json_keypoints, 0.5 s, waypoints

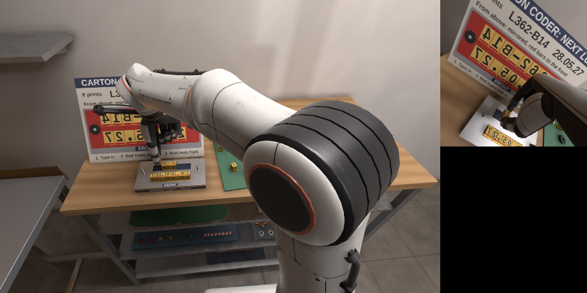R 550 320 83, -20 0 -98, 98 1 -20, 10, tips 29 36 178, 29 72 175, 9 62 105, -14 57 94, -31 56 87. Base. Camera 24 152 593, 73 -5 -68, -7 -100 0
{"arm": {"points": [573.7, 319.9, 200.5, 535.0, 319.6, 85.9, 564.0, 320.0, 79.9], "thumb": [29.2, 36.0, 178.0], "index": [29.0, 72.0, 175.2], "middle": [8.6, 61.9, 105.4], "ring": [-13.8, 56.9, 93.9], "little": [-31.0, 55.7, 87.3]}, "base": [0.0, 0.0, 0.000]}

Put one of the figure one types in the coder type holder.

{"arm": {"points": [577.1, 321.2, 184.4, 540.0, 320.1, 69.9, 559.5, 320.9, 65.3], "thumb": [30.2, 47.8, 175.8], "index": [28.3, 60.8, 170.5], "middle": [8.5, 61.2, 105.7], "ring": [-13.8, 56.9, 93.8], "little": [-31.2, 55.4, 87.0]}, "base": [-0.1, 0.0, 0.000]}
